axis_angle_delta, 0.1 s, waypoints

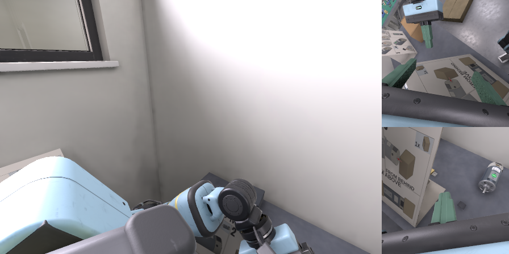R 397 -86 963, 57 58 -58, 81 -53 26, 0. L 351 72 1030, 8 -76 -64, -59 48 -64, 108. Base. Head 55 24. Camera 100 76 1451, 53 75 -40, 82 -57 0

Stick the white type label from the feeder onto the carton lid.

right position: 0.0 0.0 0.0; rotation: -0.68 0.47 0.55 0.2
left position: 2.7 5.7 5.0; rotation: 0.20 -0.79 -0.57 17.1
base: 0.0 0.0 0.0
head: -0.3 0.2
